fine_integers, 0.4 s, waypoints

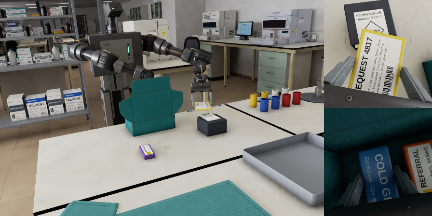R 588 84 22, 43 1 -90, 1 -100 0, 58. L 678 334 123, 44 -18 -88, -41 -91 -2, 89. Base. Camera 1954 -398 587, -89 34 -31, 37 93 -6
58789,8443,2240,-30585,-70,-6946,5755,67777,33423,12349,28968,-6351,7365,8901,0,0,0

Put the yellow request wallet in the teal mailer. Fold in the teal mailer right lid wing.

58753,8345,2977,-30575,-66,-6962,6855,58595,31352,12098,26414,-11484,6651,8511,10,0,-1
